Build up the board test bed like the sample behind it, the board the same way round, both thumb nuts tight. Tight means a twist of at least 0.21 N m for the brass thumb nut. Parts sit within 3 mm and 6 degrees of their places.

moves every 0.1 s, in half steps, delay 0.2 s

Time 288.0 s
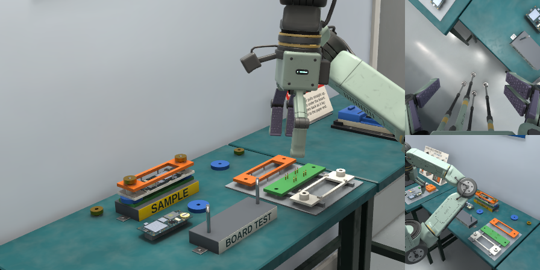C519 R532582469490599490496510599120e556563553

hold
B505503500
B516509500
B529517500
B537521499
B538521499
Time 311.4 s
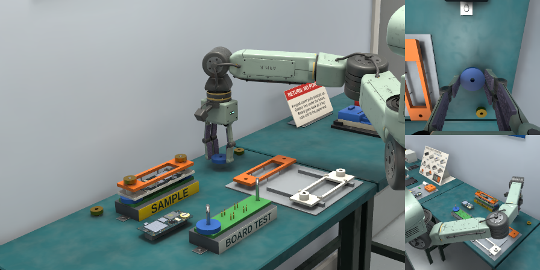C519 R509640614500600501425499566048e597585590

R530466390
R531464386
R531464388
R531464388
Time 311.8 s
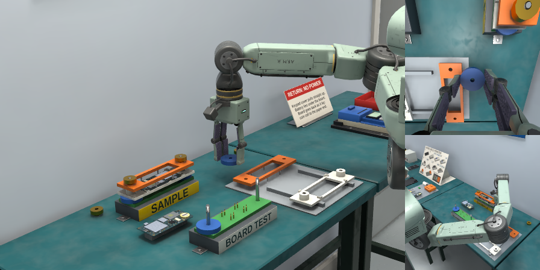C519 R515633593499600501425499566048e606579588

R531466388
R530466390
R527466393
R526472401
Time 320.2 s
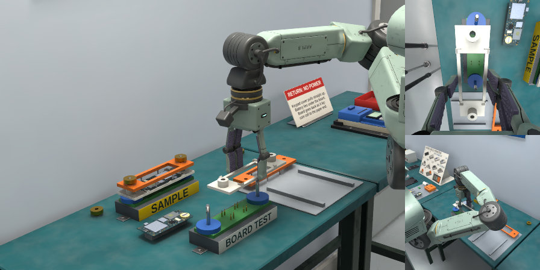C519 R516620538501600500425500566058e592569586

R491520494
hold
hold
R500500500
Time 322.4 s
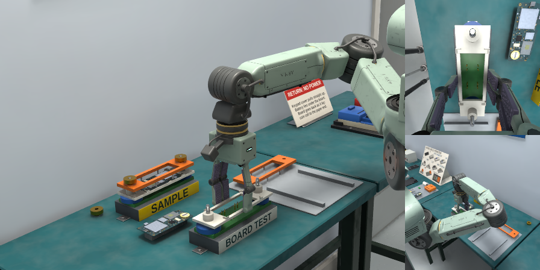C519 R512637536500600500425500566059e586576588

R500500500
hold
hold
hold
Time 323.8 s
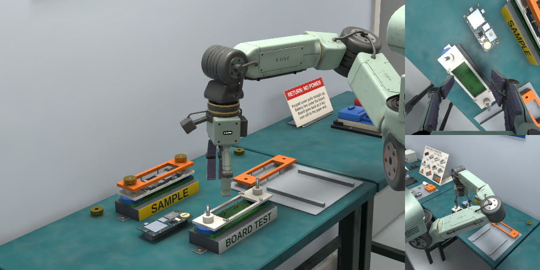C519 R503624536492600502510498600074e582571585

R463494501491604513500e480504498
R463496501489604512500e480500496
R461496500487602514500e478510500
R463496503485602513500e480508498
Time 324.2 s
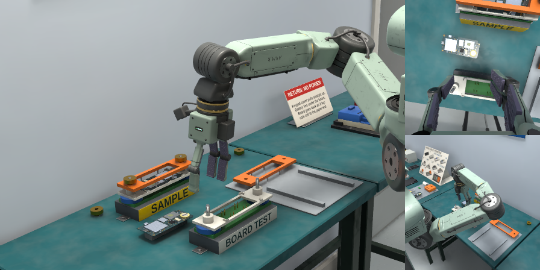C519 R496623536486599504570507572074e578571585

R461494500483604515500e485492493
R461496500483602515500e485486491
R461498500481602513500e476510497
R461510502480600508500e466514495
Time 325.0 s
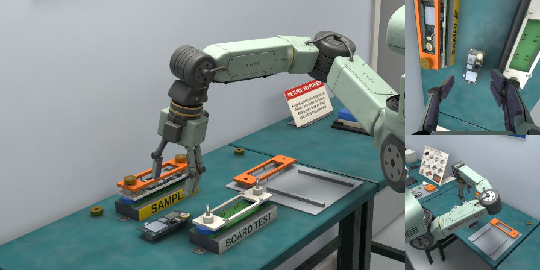C519 R479627537484599505574516435075e565573581

R489550504492502478500e460514486
R494526501496500487500
R498508500
hold
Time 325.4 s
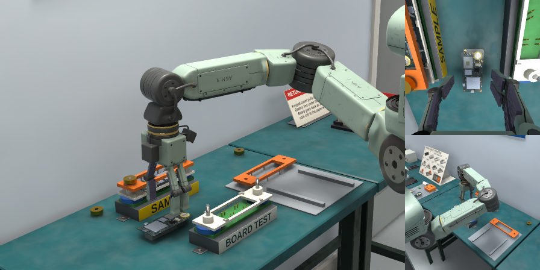C519 R476637538500600500572499430075e556577579

hold
R500512500
R500526500
R500534500
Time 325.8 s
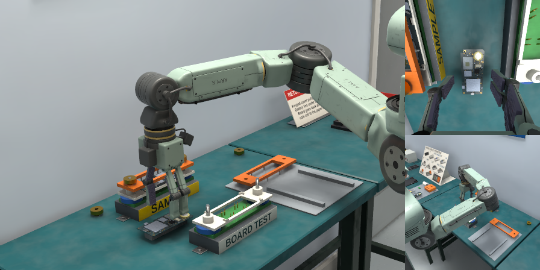C519 R476638538500600500572500430075e556577579

R500530500
R500520500
R500510500
R500504500
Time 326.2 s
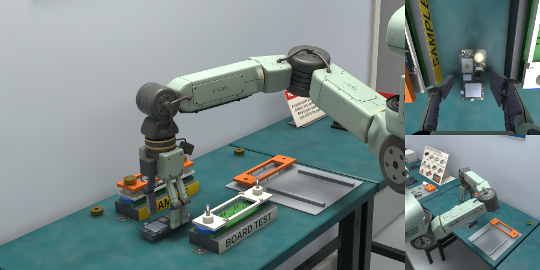C519 R476644538500600500572500430075e556580580

hold
R500500500500500500472
hold
hold
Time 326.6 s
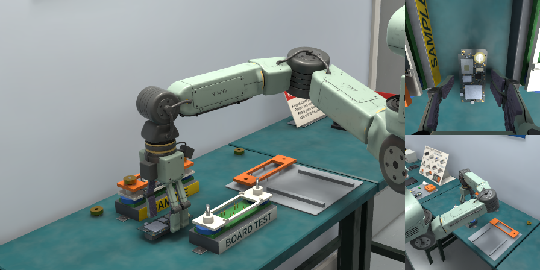C519 R476645538500600500572500430074e556580580

hold
hold
hold
hold
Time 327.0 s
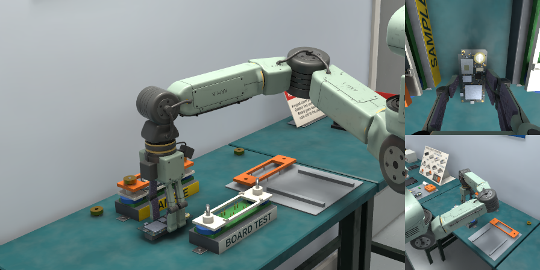C519 R476645538500600500572500430054e556580580

R500500500500500500491
hold
hold
hold
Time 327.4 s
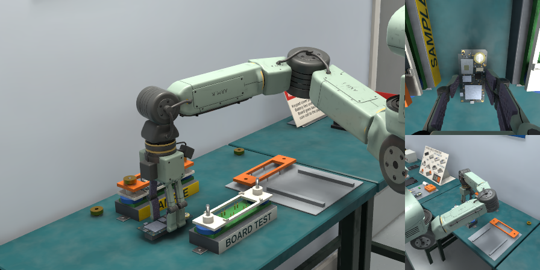C519 R476645538500600500572500430053e556580580

hold
R502476500500494500500
R504450499500484500500
R513430498500460500500
R523426498500436500500
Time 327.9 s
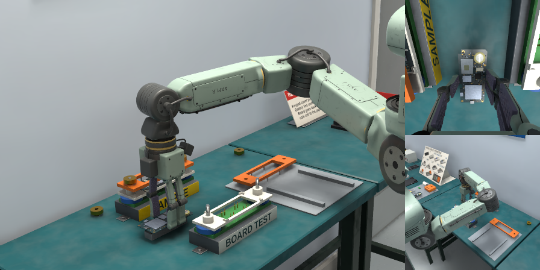C519 R476640538500600500576500434053e557578579

R531432498500416500500
R537448497500406500500
R539460498500400498500e520514514
R539468500500398498500
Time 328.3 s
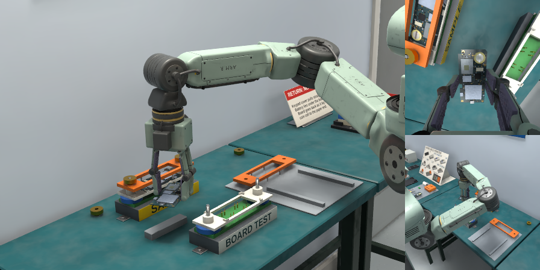C519 R482626537499600500599501486053e562575581

R539476500500400500500
R541478498500398500500e529498510
R541480498500398500500e531490508
R542480496500398500500e529494508
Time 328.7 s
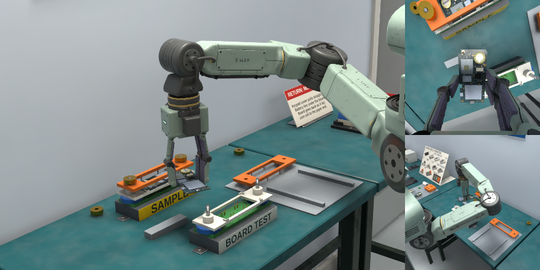C519 R491620537500600500583500556053e567577583

R541484498500400500500e531490506
R541488498500398498500e531492506
R541492498500398498500e532490504
R539500498500400500500e531502508
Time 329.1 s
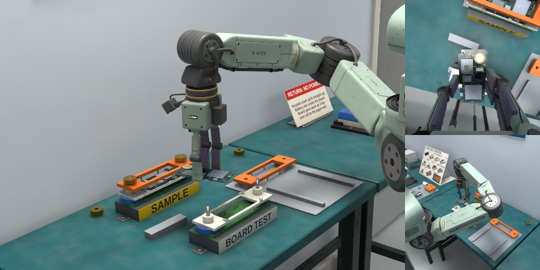C519 R500616536500600500522500597053e574575585

R541510498500400500500e535504509
R541524498500400500500e531516510
R535548499500414498500e531516510
R527566499500432498500e526528513
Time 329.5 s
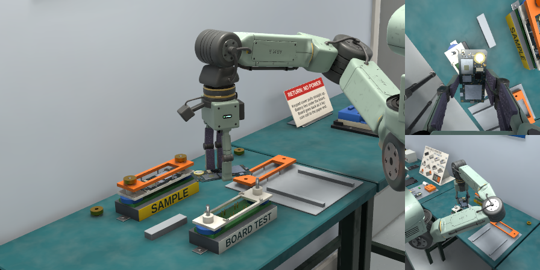C519 R509619536499600500451500587053e581577587

R516566499500460500500
R506552499500484500500
R500530498
R498510500
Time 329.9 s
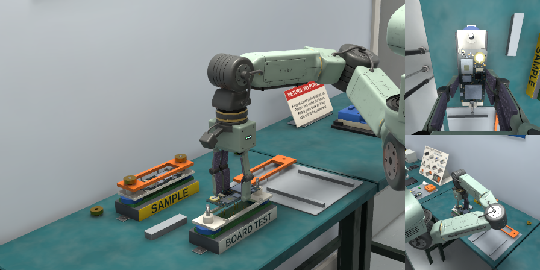C519 R513633536500600500425500566053e584583589

hold
hold
R500506500
R500510500
R500510500
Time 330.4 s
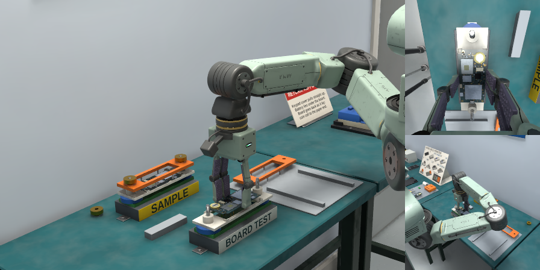C519 R512633536500600500425500566053e584583589

R502506500
R502504500
R500504500
hold
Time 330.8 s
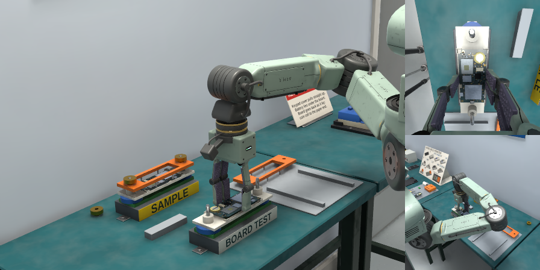C519 R512635536500600500425500566053e584584589

hold
R500500500
hold
R500500500500500500510
R500500500500500500504
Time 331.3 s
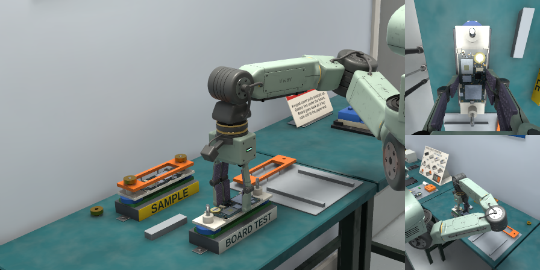C519 R512635536500600500425500566053e584584589

hold
hold
hold
hold
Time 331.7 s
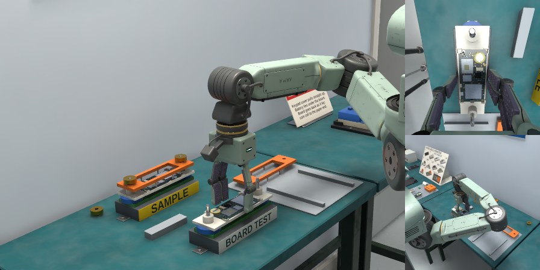C519 R512635536500600500425500566062e584584589

hold
hold
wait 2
R500476500500500502504
R503450507502500502511
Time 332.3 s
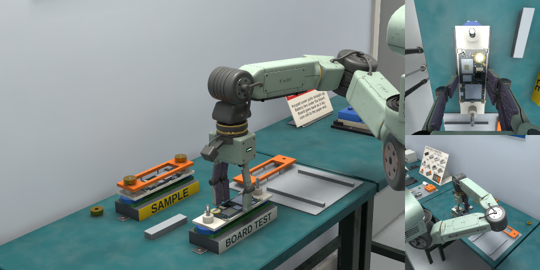C519 R512635536500600500425500566057e584584589

R513430527509500504500
R522428551515500507507
R535450580520500512500
R545482601524500515500e616480492
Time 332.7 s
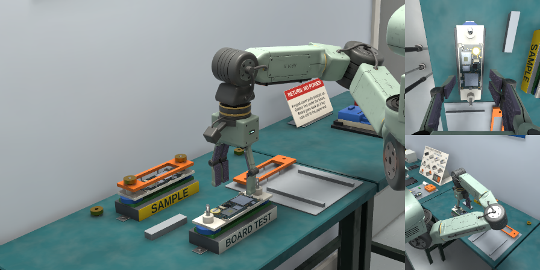C519 R515622541496600506425493566071e590578588

R551500610526500515500e629486485
R550506608526500513504
R548508609526500513500
R549508612526500515503
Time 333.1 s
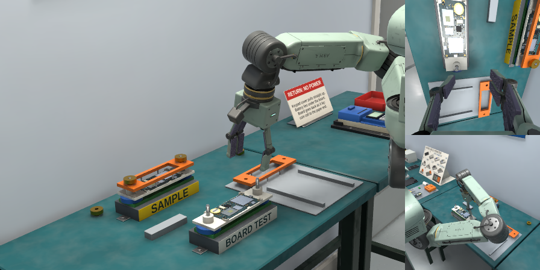C519 R526621566485595526427471562075e615577586

R549508610527500516500
R548510607524500513500
R533526598502500500500
R519544589478500486500
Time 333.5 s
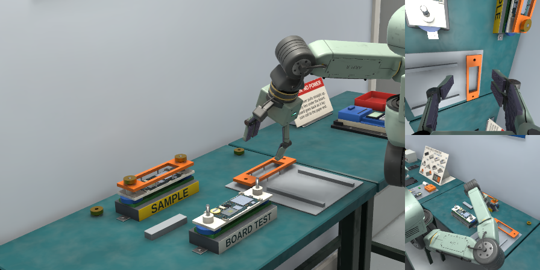C519 R535622586476588540431455556077e637586580

R497554565460500474500
R486554542449500469500
R483542525454500473500
R489532516467500479500
